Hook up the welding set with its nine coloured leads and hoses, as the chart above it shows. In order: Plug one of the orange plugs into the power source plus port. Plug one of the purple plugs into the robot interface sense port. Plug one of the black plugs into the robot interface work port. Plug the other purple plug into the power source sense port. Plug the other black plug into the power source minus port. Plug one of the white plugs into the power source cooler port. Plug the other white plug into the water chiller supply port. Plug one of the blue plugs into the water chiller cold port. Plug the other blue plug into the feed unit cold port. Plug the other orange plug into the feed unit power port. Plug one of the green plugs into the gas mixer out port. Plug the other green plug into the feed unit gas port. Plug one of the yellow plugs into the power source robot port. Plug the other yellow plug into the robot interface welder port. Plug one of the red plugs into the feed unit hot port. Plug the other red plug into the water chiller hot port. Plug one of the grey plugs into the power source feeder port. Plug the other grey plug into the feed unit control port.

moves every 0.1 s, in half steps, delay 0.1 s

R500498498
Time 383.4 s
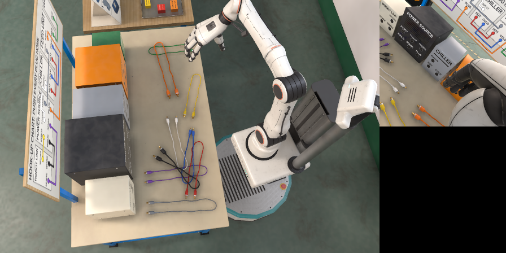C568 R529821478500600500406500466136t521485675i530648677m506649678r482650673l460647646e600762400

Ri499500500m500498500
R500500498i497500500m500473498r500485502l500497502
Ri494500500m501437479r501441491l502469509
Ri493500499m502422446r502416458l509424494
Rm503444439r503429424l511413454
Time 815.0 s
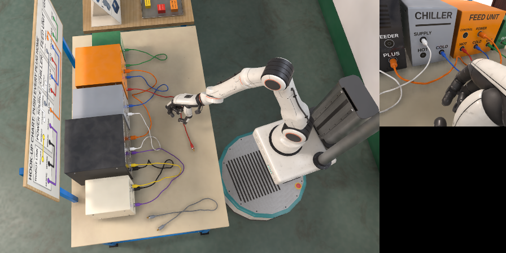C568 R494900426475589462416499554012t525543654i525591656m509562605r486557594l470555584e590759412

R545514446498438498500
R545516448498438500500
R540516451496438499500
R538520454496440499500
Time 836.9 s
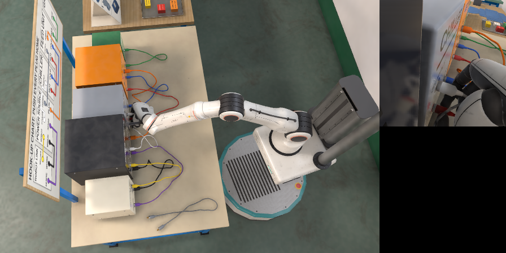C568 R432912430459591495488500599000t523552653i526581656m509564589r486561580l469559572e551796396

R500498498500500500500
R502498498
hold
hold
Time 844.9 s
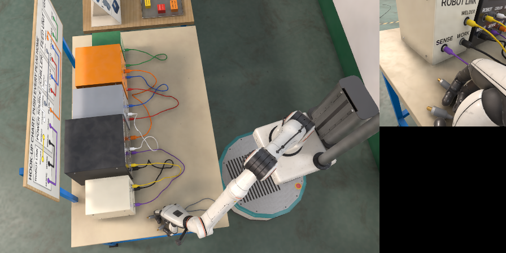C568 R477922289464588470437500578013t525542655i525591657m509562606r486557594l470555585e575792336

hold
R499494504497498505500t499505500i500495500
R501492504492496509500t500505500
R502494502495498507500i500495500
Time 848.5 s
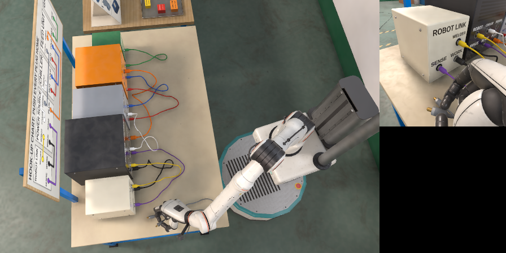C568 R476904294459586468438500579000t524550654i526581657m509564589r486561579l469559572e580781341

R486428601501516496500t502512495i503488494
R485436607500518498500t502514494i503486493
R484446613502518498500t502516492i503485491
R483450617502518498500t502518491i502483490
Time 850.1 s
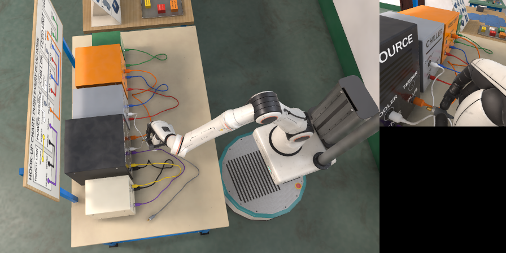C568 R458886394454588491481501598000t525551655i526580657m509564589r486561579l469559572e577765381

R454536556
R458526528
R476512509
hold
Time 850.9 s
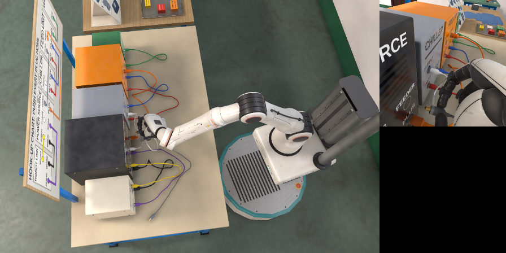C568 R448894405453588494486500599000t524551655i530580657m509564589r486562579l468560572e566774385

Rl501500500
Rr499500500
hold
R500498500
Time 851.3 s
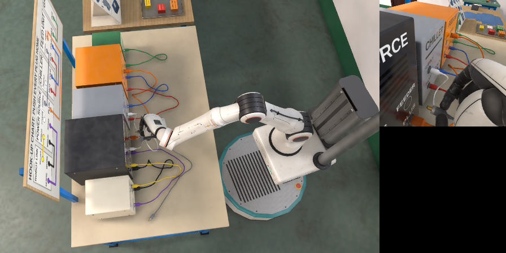C568 R448894405453588494486500599000t524551655i526580657m509564588r486562578l469560571e566774385

R480500496502498490500
R456500493503496476500
R455502491502496478500t502511494i502490494m500500501r500500501l501499501
R469500494t503513493i503488493
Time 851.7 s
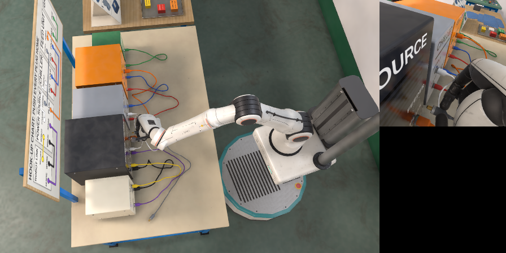C568 R442894404463593494484500599000t524551655i526580657m509564588r485562579l469560571e563778384

R486498497t503515492i503486492
hold
Rt502511495i501490494m500500499r500500499l500501499
Rt502509496i501491495
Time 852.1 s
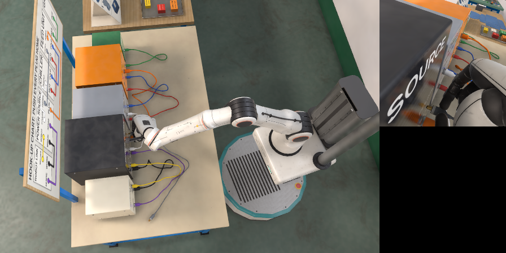C568 R439895404465593494484500599000t525551655i526580657m509564589r485561580l469559572e560782384

hold
Rm500500501l501499501
hold
R502498498
hold
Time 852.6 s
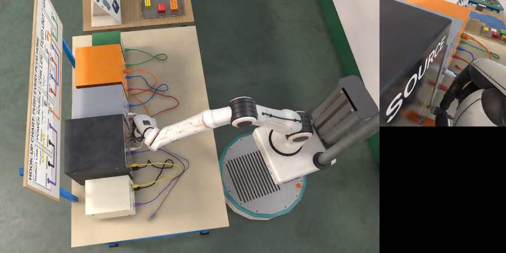C568 R439895404464593494484500599000t525551655i526580657m509564589r486561579l469559572e560782384

hold
hold
R502496500499496504500
R500496500498492508500
R500496502498490510500t502510495
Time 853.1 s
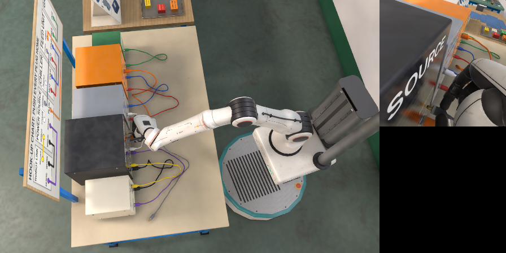C568 R439895403463593493482500598000t525551655i526580657m509564589r486561579l469559572e560782384

R500496500496492509500t502512494i502489494
R498496500t502510495i502490495
R494498499500498502500t502509495i501491495
hold
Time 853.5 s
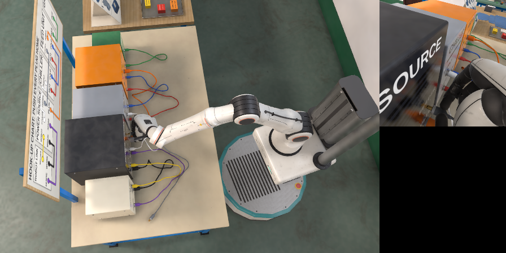C568 R438894403459591490477501597000t524551655i526580657m509564589r486561579l469559572e562779385

R498496498500500502500t502511494i502489494
Rt503513493i503487493
Rt503515493i503486492
Rt503517492i503484491
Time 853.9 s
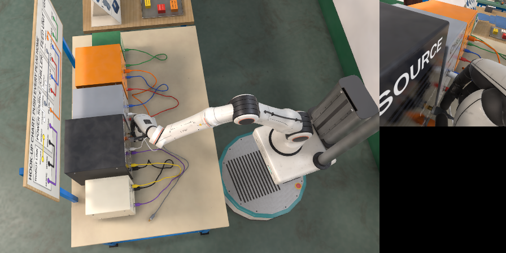C568 R438894403458590490477500597000t525551655i526580657m509564589r486561579l469559572e561780385

Rt503519490i503482489
R499498496t504520490i504481489
R497498495
R492496490i502480488
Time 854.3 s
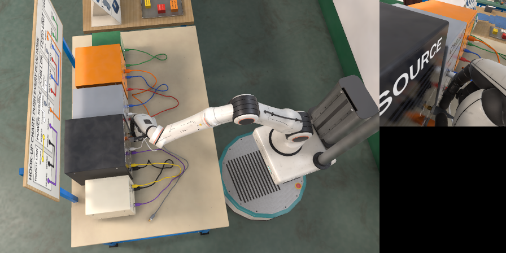C568 R438894404458590490477500597000t525551655i528581657m509564589r486561579l469559572e561780385

R491494492
R490494490
R486492489
R484492489
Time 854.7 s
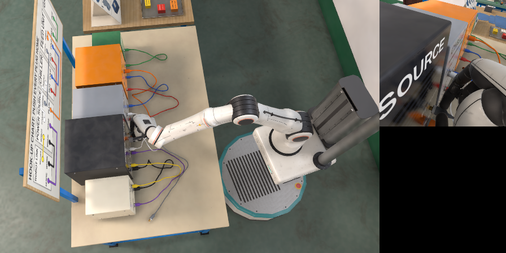C568 R437894403459590490477500597000t524552655i526581657m509564589r486561579l469559572e561781385

R482492488t503518490
R482492488
hold
R486494489
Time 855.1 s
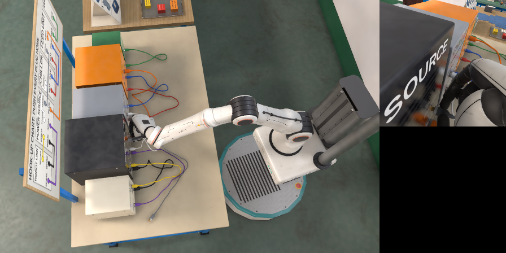C568 R436894403459590490478500597000t521552654i526581657m509564589r486561579l469559572e560782385

hold
hold
R492494488t503509496i501489495
R496494489t501500500i500499500
Rt500499500i500501500
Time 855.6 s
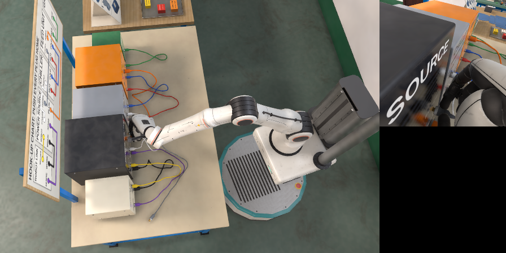C568 R435894403458590490478500597000t520552654i526581658m509564589r486561579l469559572e560782385

Rt500498500i501501500
R501498496t500498500i500501499
R506496499t500497500i500502499
R508490500t502491500i499509499m500498506r500498505l501498504
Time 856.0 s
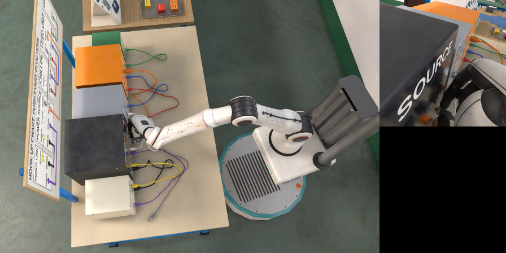C568 R434894402458590490477500597002t520551654i526584658m509564589r486561579l469559572e560781385

R514482501500502500500t503493500i499509498m500497510
R533472509499510504500i499506499m500497511r500497510l501497508
R554468515500518508500i499500500m500500509r500499506l500499505
R555470513500514508500t501499501m500501506r500500505l501499504
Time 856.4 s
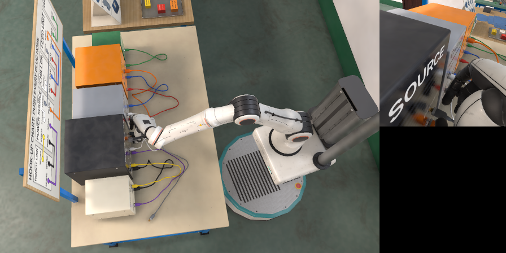C568 R438890402457590491480500598012t523543654i525593656m509561598r486559585l469557577e563778385

R541478508m500501504r500500503l501500502
R522488504r500500503l501500502
Rr500500503l500500503
Rm500500501r500499502
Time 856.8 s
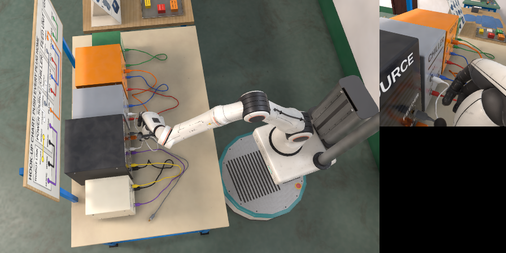C568 R446886404453588494486500599013t524542655i524592657m509562604r486558591l470556582e569771385

Rr500499502l501500502
R500500502l501500501
R486508497499502504500
R471518494498504510500
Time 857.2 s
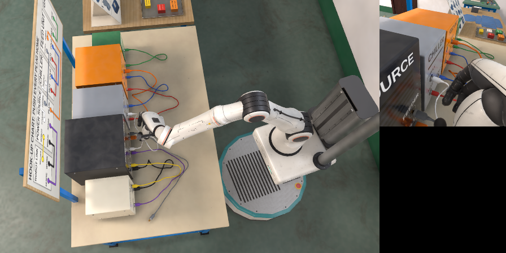C568 R446886404453588494486500599013t524542655i524592657m509561605r486557594l470556584e569771385

R463524491497506514500
R465522491497504514500
R479520494498502508500
R490520498
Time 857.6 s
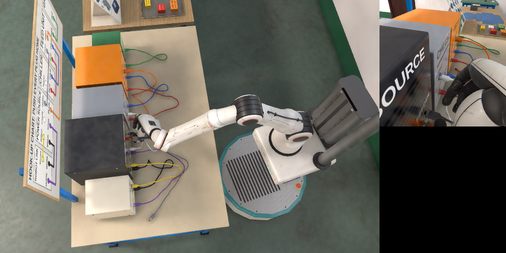C568 R438891403446584494489500599013t524542655i524592657m509561605r486557594l470556584e563778383

R494520499
R496518499
R498512500
hold
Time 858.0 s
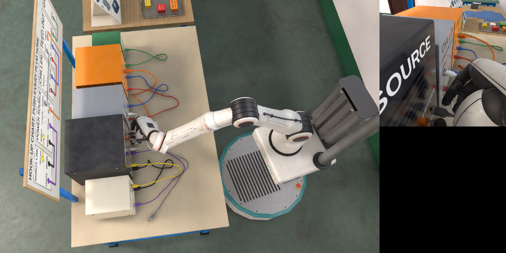C568 R436895403446584494490501599013t524542655i524592657m509561605r486557594l470556584e560781383

hold
Rt500503500i500497500
Rt501505500i501495500
Ri501495500
Rt500503500i501494500
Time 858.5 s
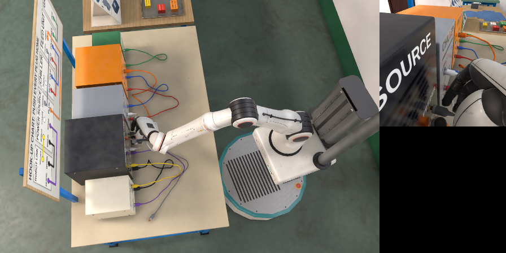C568 R436896403445584494490500599010t524544655i525589657m509561605r486557594l470556584e560782383

Rt500502500
Rt500502500
Rt500498499i500499499
Rt500502498i500495498m500500499r500500498l500500499
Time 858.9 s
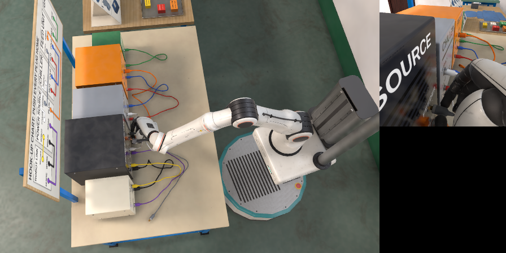C568 R436896403445584494490500599003t525548655i526584657m509561605r486557594l470556584e560782383

Rt500506497i501492496m500499495r500500496l500500496
Rt501508497i502491496r500500496l501501496
Rt501508497i502491496m500500495r500500496l501501496
Rt501513494i502487493m500500495r500500496l501501496
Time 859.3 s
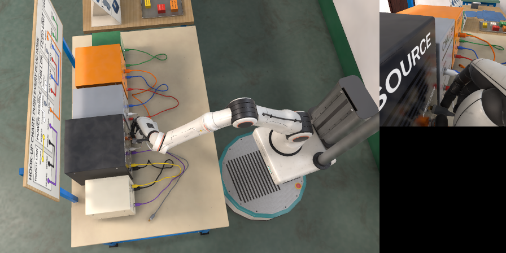C568 R436896403445584494490500599001t525549654i526581656m509561601r486557590l470556581e560782383

R502496500t501514494i502486493r500500496
Rt502515494i503485493m500500496r500501496l500501497
Rm500500496r500501496l500501497
Rm500500496r500501496l500501497
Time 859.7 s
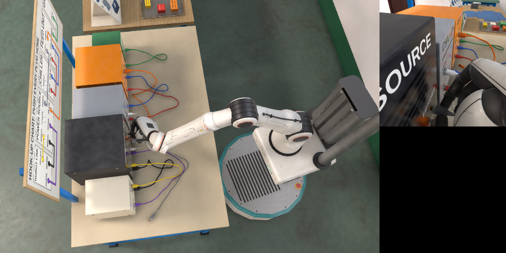C568 R436896403446584494490500599000t525550654i526581656m509561595r486558585l470557577e560782383

Ri502485492m500501496r500501496l500501497
Rt502515493i502484491
R502496500500498498500t502517492i503482490m500502498r499502498l500501498
R502496500501494496500m500502498
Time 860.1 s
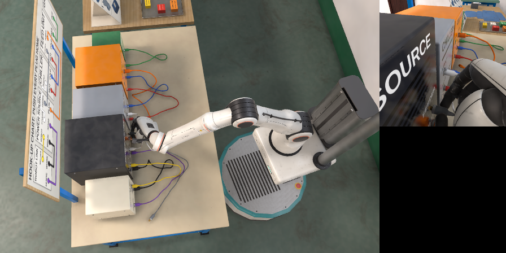C568 R436896403446584494489500599000t525550654i526581656m509562591r486559581l469559573e560782383

R498496500501494496500t502518491r499502499
R493494495t502517492i500481489
R492494490
R490496490r500501499
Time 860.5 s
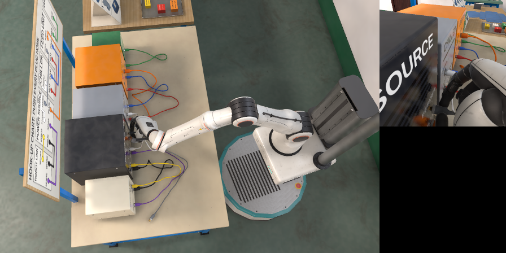C568 R436896403448585493487500599000t524551653i525581656m509564589r486560580l469559572e560782384

R487498491i504482490
R485496491
R489496492
hold
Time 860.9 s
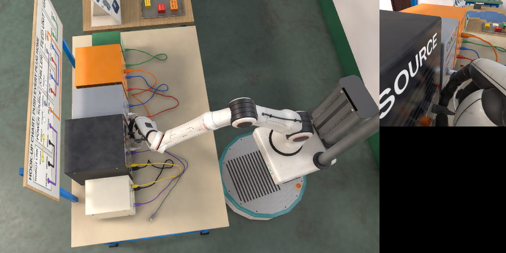C568 R435896403448585493488500599000t525551653i531581656m509564589r486561579l469559572e559783383

hold
R494492491t501513495i497485492
R496492491t501504498i499495498
R498494491502496500500t500499500i501500500
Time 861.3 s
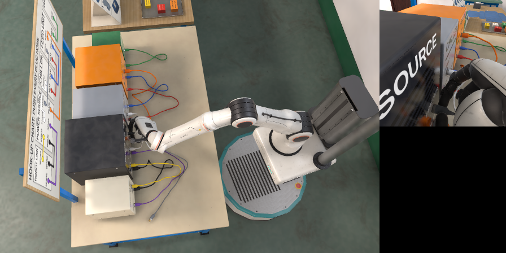C568 R435896402448585493488501599000t524551653i528582657m509564589r486561579l469559572e559783383

R499496494i504500500
Rt501498500i502500499
R503494496t501497500i501500499
R507488497t500493500i499505499m500499504r500499502l500499502
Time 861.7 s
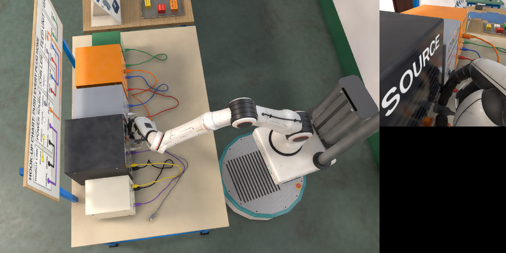C568 R434895402448585493486500599004t525550653i532585658m509564589r486561579l469559572e560782383

R513480498t500494501i497507499m500498509r500495505l501496504
R535468509502500492500t499496501i494507499m500497511r500497508l501497507
R554456517503500486500t499498501i495503500m500499510r500499505l501499505
R552460516500500488500i496500500m499500507r500500504l501500503
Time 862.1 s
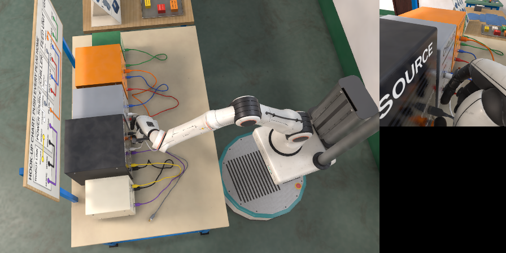C568 R439890403450587493486500599012t525543654i527592656m509561599r486557586l469556577e563778383

R539476510r500500503l500501504
R521490506i499499500m500501502l500501504
Rm500501501r500500503l500500504
Rr500500503
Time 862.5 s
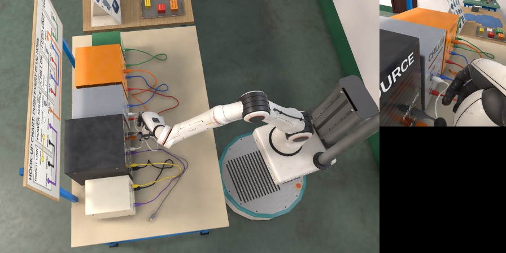C568 R446886404453588493486500599013t524542654i525592657m509562604r486557590l469557582e569771385

R502498500m500500501r500500503
R500498500500500502500r500500503l501499501
R486508497500498508500
R470518496499498514500
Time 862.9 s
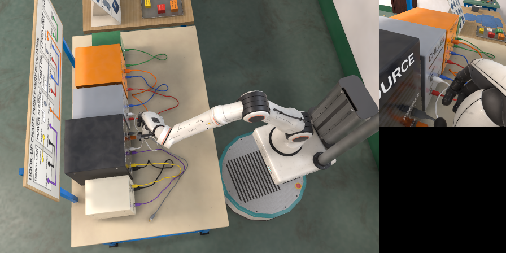C568 R446886404453588493486500599013t524542654i525592657m509562605r486557593l470556584e569771385

R460524494496498518500
R462522495496498518500
R476520497498498512500
R490520498
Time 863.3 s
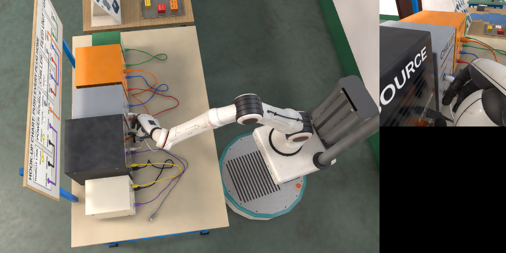C568 R437891403444582491484500599013t524542654i525592657m509562605r486557594l470555584e564777384

R496520499
R496520499
R496510499
R500502500
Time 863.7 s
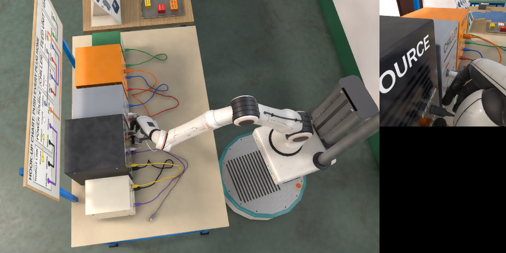C568 R436896403443582490484500599013t524542654i525592657m509562605r486557594l470555584e561780384

hold
Rt500502500i500497500
Rt500505500i500495500
Ri500495500
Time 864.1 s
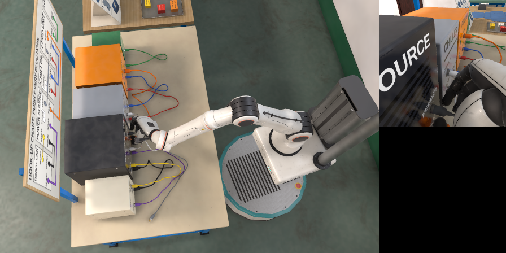C568 R435896403443581491484500599011t524543654i525590657m509562605r486557594l470555584e561781384

Ri500495500
Rt500502500i500496500
Rt500502500
Rt500499500i500498499
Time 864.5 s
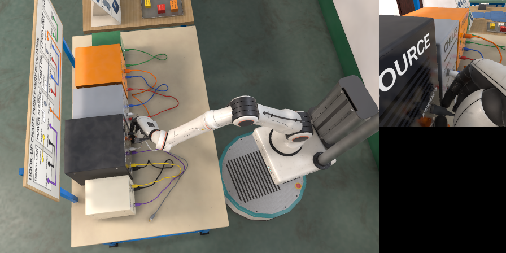C568 R435896403443581491484500599005t524547655i525585657m509562605r486557594l470555584e561781384

Rt501503498i501495497m500500497r500500497l500501497
Rt501507496i502491495m500499495r500500496l501500496
Rt501509496i502490496r500500496l501501496
Rt501507498i501494498m500500495r500500496l501501496
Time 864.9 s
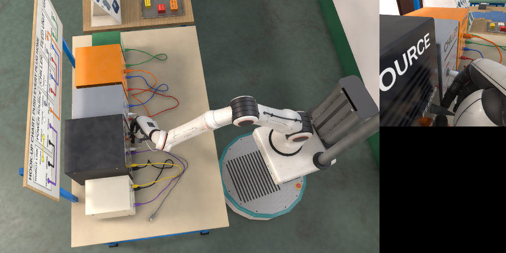C568 R435896403443581491484500599001t525549653i526581655m509561601r486557591l470556581e561781384

Rm500500495r500500496
Rt501507498i501494498r500501496l500501497
Rt501513495i502489495m500500496r500501496l500501497
Rt501515493i502487493m500500496r500501496l500501497
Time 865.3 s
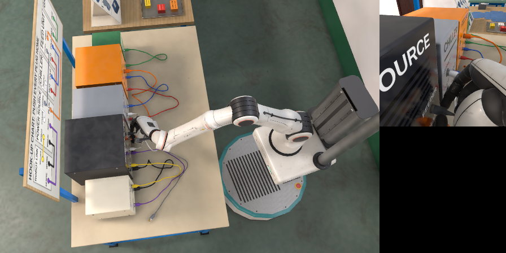C568 R435896403443581491484500599001t525549654i526581656m509561596r486557586l470557577e561781384

Rt502516493i503485493m500500496r499501496l500501497
Ri503485493m500501497r499501497l500501497
Rm500501497r499501497
Rm500502498r500502498l500501498
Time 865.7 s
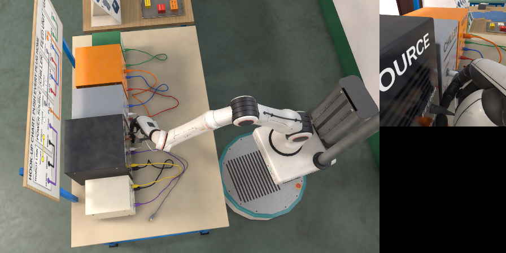C568 R436896403443581491484500599000t525550654i527580656m509562591r486559581l469559573e561781384

Rt502517492i502484491m500502498
R500494500501502494500t502519491i502483490r500502499
R500494500502504488500i503482490
R496496497502504490500t503519491
R495496495
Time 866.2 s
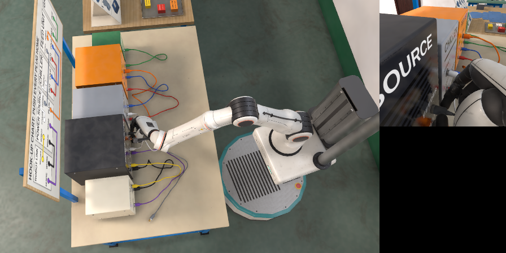C568 R435896403445583492485500599001t524550654i526580656m509564589r486560580l469560572e560781384

R491496492
R487494491
hold
hold
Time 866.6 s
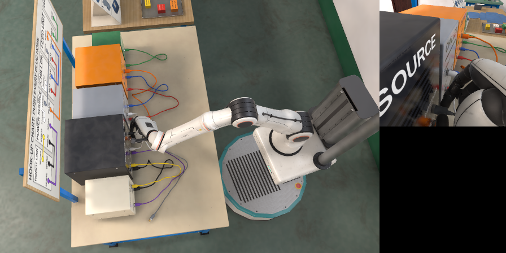C568 R435896403447585493487500599000t523551654i526581656m509564589r486561580l469560572e560782383

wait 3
R490494490
R490494488
hold
R490492488
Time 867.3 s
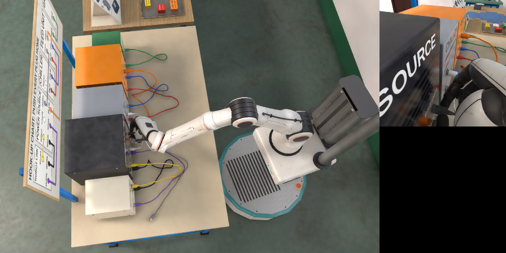C568 R435896403447585493487500599000t523551653i526581656m509564589r486561580l469560572e560782383

R489492492
R489492494
R489494496
R488496498
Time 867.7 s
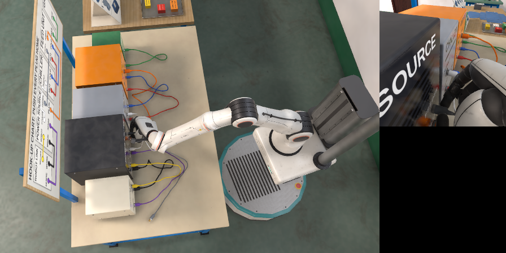C568 R435896403447585493487500599000t523551654i526581656m509564589r486561580l469560572e560782383

R489498496
R489498494
R491496492
R491494492
hold
R491494492
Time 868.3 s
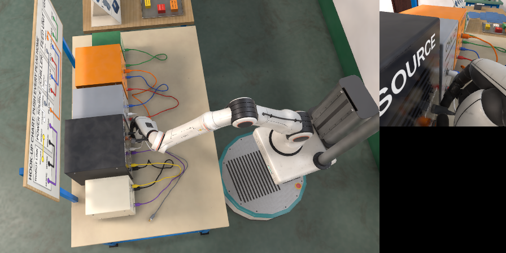C568 R435896403447585493487500599000t523551653i526581656m509564589r486561580l469560572e560782383

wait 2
R499496496t502509496i502490496
R497494493t499500500i500499500
Rt500499500i500501500
Rt500498500
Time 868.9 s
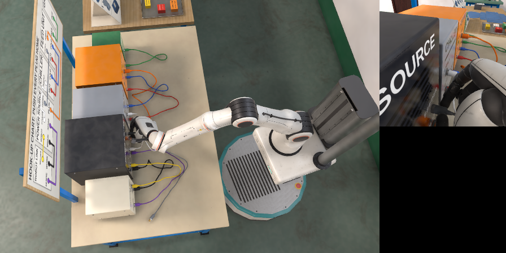C568 R435896403447584493487500599001t523550654i527582656m509564589r486561580l469560572e560782383

R503498496t501498500i500500499
R506496499t500497500i500501499
R508490500t501494500i499507499m500499506r500500504l501498504
R512480500500500498500i499507499m500499508r500498505l500498504
